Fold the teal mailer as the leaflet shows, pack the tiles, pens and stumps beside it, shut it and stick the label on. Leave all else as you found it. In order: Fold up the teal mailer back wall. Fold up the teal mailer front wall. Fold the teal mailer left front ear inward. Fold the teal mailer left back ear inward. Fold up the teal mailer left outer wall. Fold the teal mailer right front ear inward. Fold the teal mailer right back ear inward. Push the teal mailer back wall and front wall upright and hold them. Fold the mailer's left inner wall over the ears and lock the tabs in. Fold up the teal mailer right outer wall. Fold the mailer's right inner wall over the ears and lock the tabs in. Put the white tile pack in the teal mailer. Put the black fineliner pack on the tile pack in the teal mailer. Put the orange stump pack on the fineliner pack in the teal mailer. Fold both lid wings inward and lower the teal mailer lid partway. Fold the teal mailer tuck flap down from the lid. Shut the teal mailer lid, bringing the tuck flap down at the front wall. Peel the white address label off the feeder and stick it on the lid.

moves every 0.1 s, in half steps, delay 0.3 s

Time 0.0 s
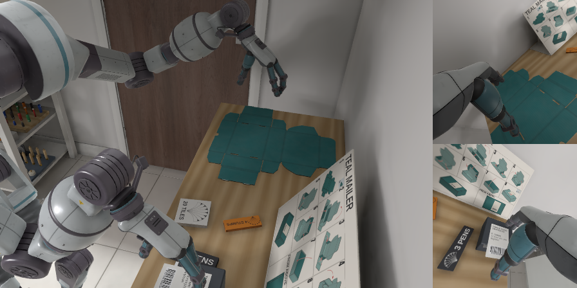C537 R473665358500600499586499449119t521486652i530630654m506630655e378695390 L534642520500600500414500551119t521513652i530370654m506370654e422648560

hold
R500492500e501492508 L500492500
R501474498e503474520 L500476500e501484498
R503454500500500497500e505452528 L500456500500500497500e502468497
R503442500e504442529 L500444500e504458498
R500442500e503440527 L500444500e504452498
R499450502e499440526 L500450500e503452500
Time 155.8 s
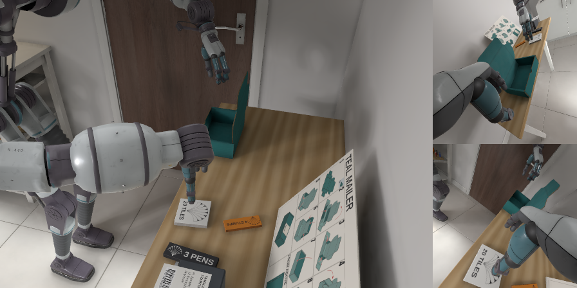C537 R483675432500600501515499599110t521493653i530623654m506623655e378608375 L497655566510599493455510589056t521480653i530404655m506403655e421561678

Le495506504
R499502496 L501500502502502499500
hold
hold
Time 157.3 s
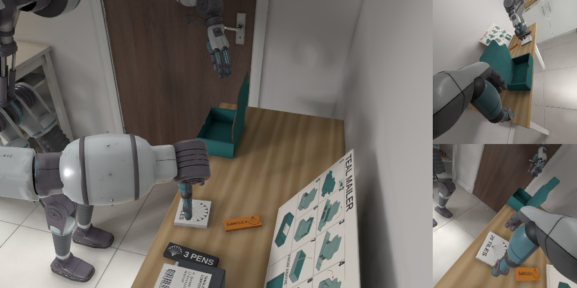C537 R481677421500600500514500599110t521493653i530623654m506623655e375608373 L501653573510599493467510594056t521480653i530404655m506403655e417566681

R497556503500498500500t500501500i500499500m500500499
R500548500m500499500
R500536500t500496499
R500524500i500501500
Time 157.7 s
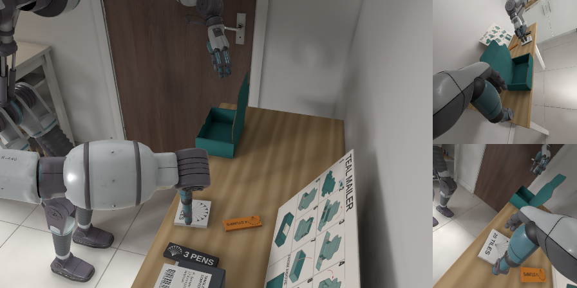C537 R480684422500600500513500599104t522497654i530620655m506622655e376610374 L501653573510599493467510594056t521480653i530404655m506403655e417566681

Rt500499500
R498510501
hold
Rt500502500i500499500m500498501
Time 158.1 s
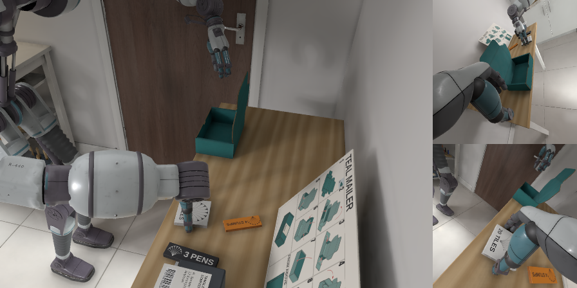C537 R481691422500600501512499599106t521495653i530621655m506621654e376613376 L501653573510599493467510594056t521480653i530404655m506403655e417566681

Rt500505500i500496500m500494501
hold
Rt500506500i500496499
Rt500506500i500496499
Rt500507500i500495500
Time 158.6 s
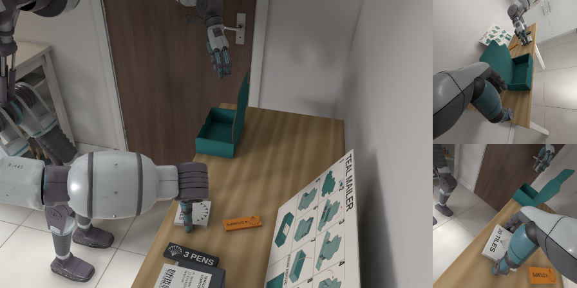C537 R480691422500600501512499599103t521496653i530618655m506620654e376614376 L500653573510599493467510594056t521480653i530404655m506403655e417566681

Rt500507500i500493500
Rt500507500i500493500m500495500
Rt500502500i500499500
Rt500502501
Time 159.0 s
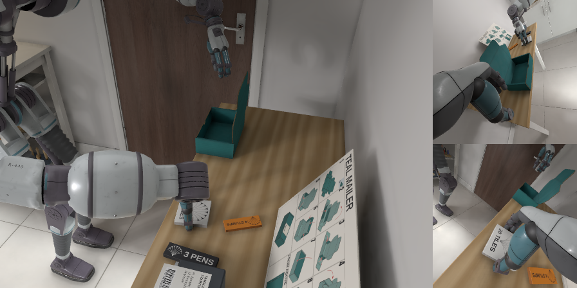C537 R481691422500600501512499599096t521500653i530613654m506620654e376614376 L500653573510599493467510594056t521480653i530404655m506403655e417566681

Rm500494501
hold
hold
Rt500501500
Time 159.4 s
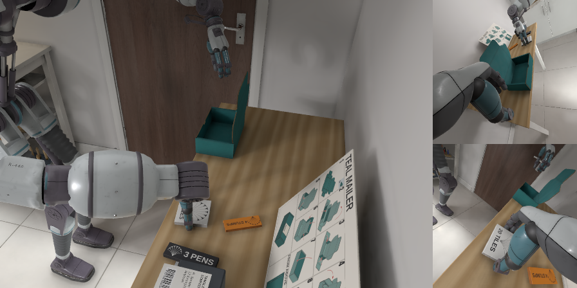C537 R481691422500600501512499599095t521500653i530613654m506618654e376614376 L500653573510599493467510594056t521480653i530404655m506403655e417566681

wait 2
Rm500495500
Rt500504500i500496500m500499500
Rt500510501i500493501m500497500
Rt501515501i500490501m500496501
Rt501516501i500489501m500494501
Rt501516501
hold
Ri499489500
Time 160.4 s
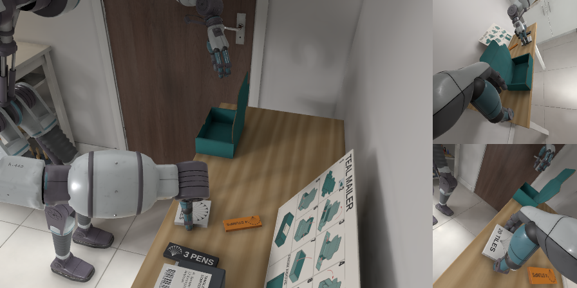C537 R481691422500600501512499599091t521502653i530611655m506617654e376613376 L500653573510599493467510594056t521480653i530404655m506403655e417566681

hold
R499508498
R499500498 L502500499500504500500
R499490498 L504498499500508500500
R499466498e500478492 L505496496502512499500
R500444500 L505496496501516498500
R500426500 L506496498501520498500
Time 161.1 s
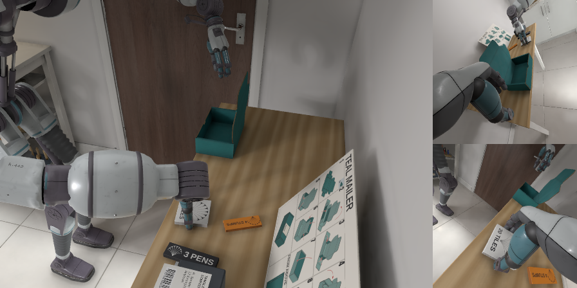C537 R480691422500600500512500599089t521503653i530612654m506613655e376613375 L501653573510599492470510595056t521480653i530404655m506403655e417566680

R498422507 L504498499502522499500
R504428526 L507494496502522499500
R508444548500502500500e515478500 L507496496501522498500
R511470578e526490509 L507498496499522498500
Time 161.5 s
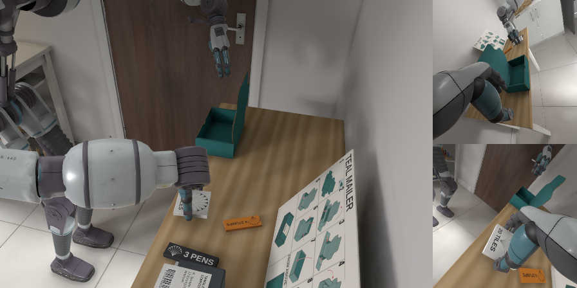C537 R480677422500600500512500599089t521503653i530612654m506613655e375607373 L502652573510599492483510598056t521480653i530404655m506403655e420566679

R516482600500504500500e534500517 L508494498499522498500
R514496613501504502500e541512525 L506496498502522499500
R516494612500506500500e542510527 L508494498501522498500
R516496614e545510530 L507494496501520498500
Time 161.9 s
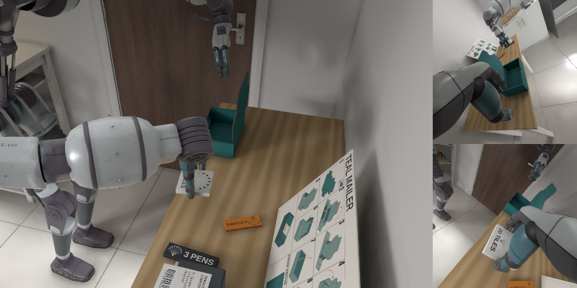C537 R483669437500600500514500599089t521503653i530612654m506613655e380605374 L503651572511599491499510600056t521480653i530404655m506403655e423566676

R516496614502504499500e548510533 L507496496501520498500
R516496614502504499500e549512537 L505496496502522499500
R516496612502506499500e550510541 L508496498502522499500
R519500609e551510545 L507496496501522498500
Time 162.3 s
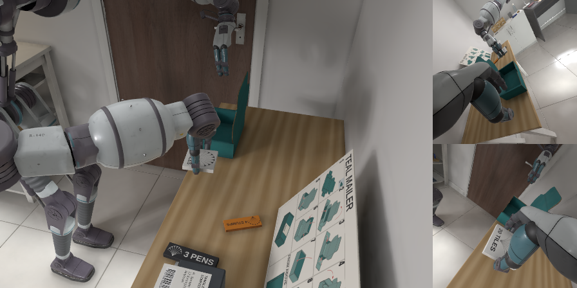C537 R486668461499600500517500599089t521503653i530612654m506613655e390607381 L505650571511599490515509599056t521480653i530404655m506403655e427566673

R524502604499504498500e555510548 L507496496501522498500
R528504598499504498500e554510552 L505494496501522498500
R531506593502504499500e552510555 L506494498503522497500
R534506590502504499500e551508557 L507494496503522497500
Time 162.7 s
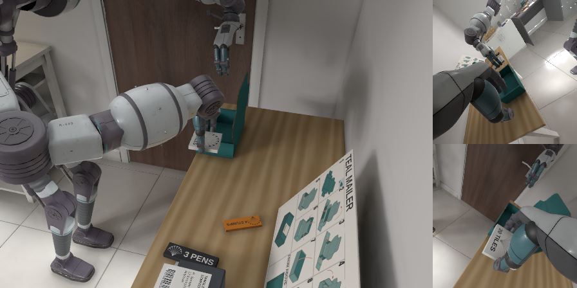C537 R490668481499600500520500598089t521503653i530612654m506613655e398608387 L506649570511599489529508596056t521480653i530404655m506403655e430566671

R533510588500504500500e552510559 L507496496502520499500
R532508584499504498500e547508559 L507496496502520499500
R529506579501504498500e542506554 L506496498501520498500
R523502560 L504494499501514498500
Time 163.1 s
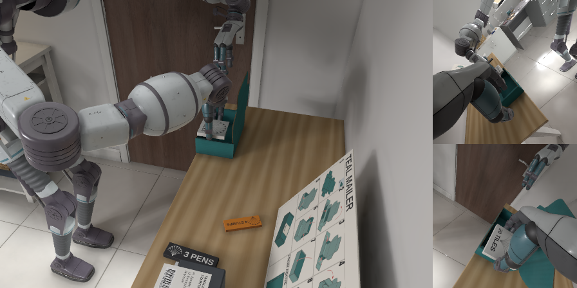C537 R497669502499600500523500597089t521503653i530612654m506613655e413611403 L507647569511599488545506589056t521480653i530404655m506403655e436565666

R512502540 L501498498502510499500
R508500519499502498500
hold
hold
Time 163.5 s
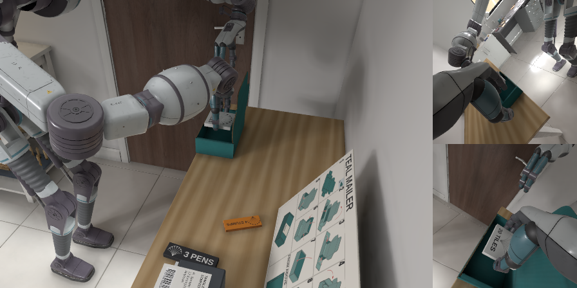C537 R502670515499600500525500597089t521503653i530612654m506613655e419612412 L508647569511599488555504584056t521480653i530404655m506403655e438565664

hold
R500510500 L500498500500502500500
R502522499 L502498499500506500500
R502542499 L504498499500512500500
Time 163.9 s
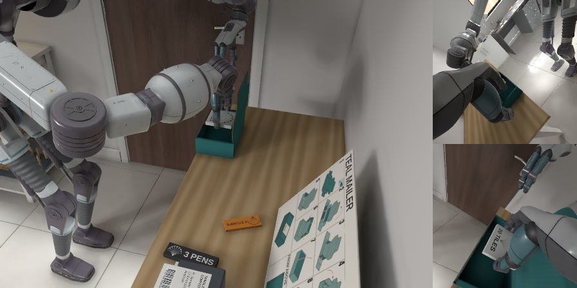C537 R503670516500600500526500597089t521503653i530612654m506613655e420612413 L508647569511599488555504583056t521480653i530404655m506403655e439565663

R502556499502500499500 L506498498499516498500
R500564500 L505496496501518498500
R500560500e493524511 L507494496501520498500
R500550500 L507492496501522498500
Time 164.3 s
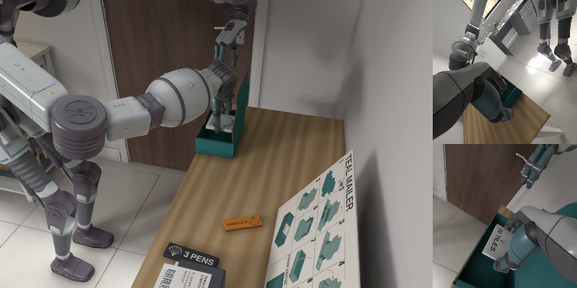C537 R503676516500600500526500597089t521503653i530612654m506613655e419614413 L509646569510599487560504580056t521480653i530404655m506403655e440565662

R500538500 L506494498501522498500
R500526500 L506496498504520499500
R500514500t501511501i500490501m500499500 L508496498504520499500
R500504500t500504500i500497500m500499500 L507494496501520498500
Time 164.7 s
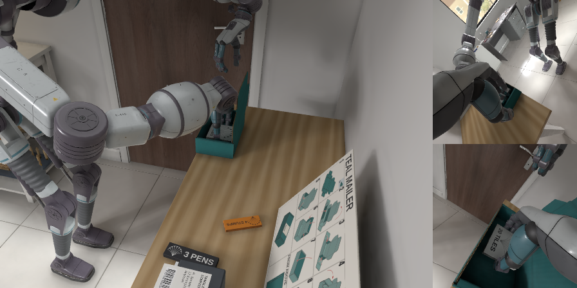C537 R503689516500600501525499597089t521503653i530612654m506613655e418620416 L510645568510598486573502569056t521480653i530404655m506403655e444565658

Rt500499500i500501500m500501500 L505496496501518498500
R499500498 L504496499501514498500
R500496500i500501500m500502500 L504498499502508499500
R500484500t500499500i500501500 L502500499500504500500
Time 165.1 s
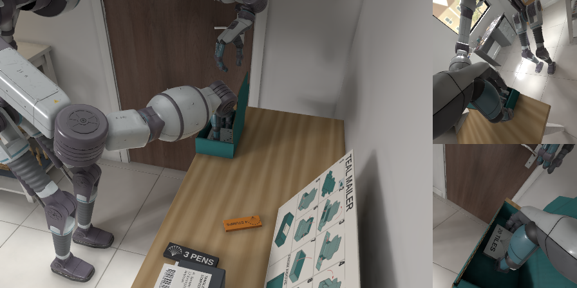C537 R503691516500600501525499597091t521502653i530613654m506613655e417621416 L512644568510599486582500558056t521480653i530404655m506403655e447565654

R500468500t500497500i500503500m500503500
R500444500t500495500i500507500m500505500
R498428499t501502500i500497500m500498500e510462484
R493422492t501507500i500491500m500493500
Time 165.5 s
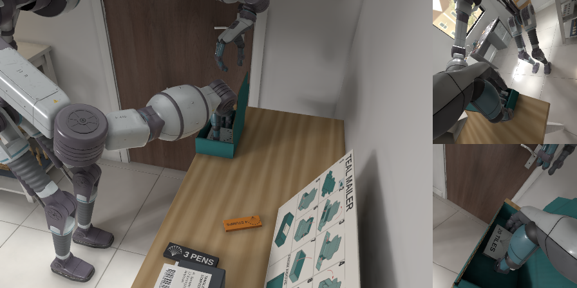C537 R503687516500600501525499597095t521500653i530615654m506615655e417620416 L512644568510598486584500554056t521480653i530404655m506403655e448565653

R489428478t500511500i500488500m500489500
R481448451t500511500i500490500m500489500
R473466427501502502500t500511500i500490500m500489500
R465486406t500510500i500495500m500495500e447486429
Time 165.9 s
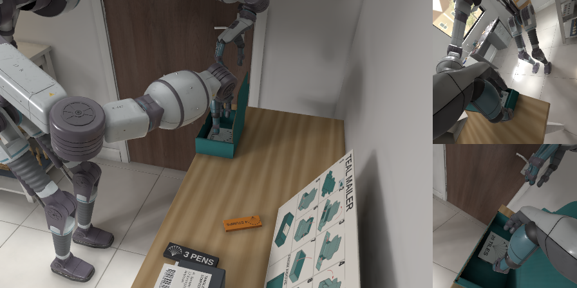C537 R502673514500600501525499597085t522505653i530609655m506611655e418613411 L512644568510598486584500554056t521480653i530404655m506403655e448565653

R462496397500502500500t500503500i500495500m500495500e439486425
R465498392500504500500t500502500e433488426 Le501492498
R465502392t500499500i500498500m500499500e431492433
R468502390499502502500t500506500i500496500m500498500e433492439
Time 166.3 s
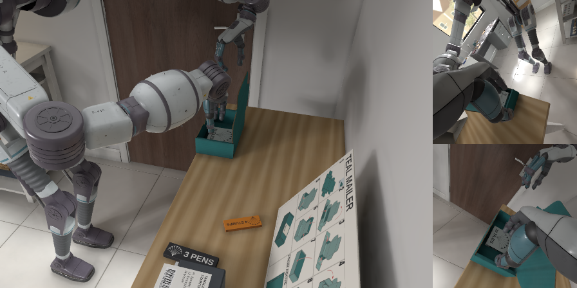C537 R495668496501600501527499596065t521516653i530600655m506601655e408610397 L512644567510598486584500554056t521480653i530404655m506403655e448565653

R471506392499502502500t500502500i500499500m500499500e435492445 L500500500
R475510391t500503500i500498500m500497500e437492450
R479508389500504500500t500499500i500502500m500500499e436490457
R479512389e438492461
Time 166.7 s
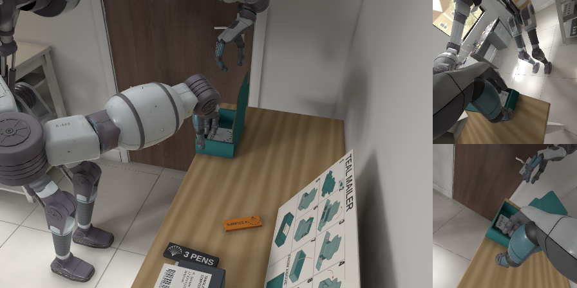C537 R488668474500600500529499596058t522519653i530596655m506599655e393608384 L512644567509599486584500554056t521480653i530404655m506403655e448564652

R479514389m500501500e441492464
R479514389501502502500e446492466
R480510389501504502500e447490470
R479512389e448490474
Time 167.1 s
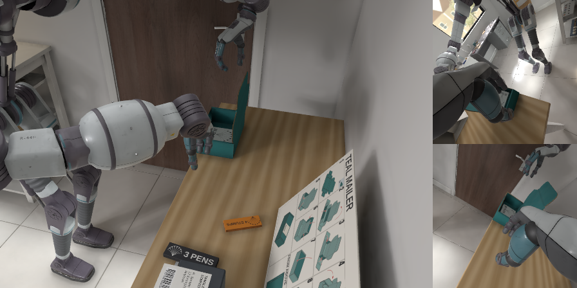C537 R483670451501600501531499595060t522518653i530598655m506598654e380607375 L512644567510598486584500554056t521480653i530404655m506403655e448564652

R479512389498502501500e451488477
R477514390498504501500e456490478
R479512389e459490481
R479512389e464492484
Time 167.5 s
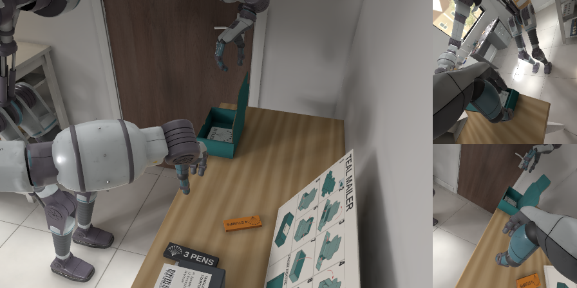C537 R479673428500600501533499595060t522518653i530598655m506598655e369604369 L512643567510598486584500554056t521480653i530404655m506403655e448564652

R481508391500502500500e467490487
R478514396501504502500e472494490
R481510403e479494492
R486508427498502501500
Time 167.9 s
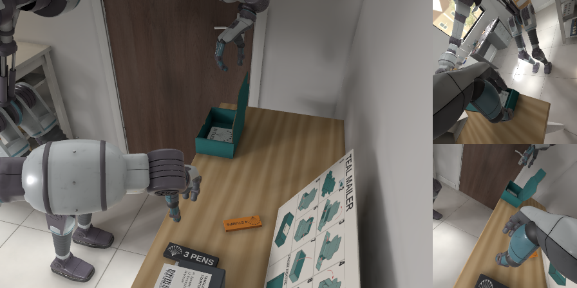C537 R475674408501600501534499594060t522518653i530598655m506598655e363603366 L512643567510598486584500554056t521480653i530404655m506403655e448564652

R491506450
R497502476
hold
hold
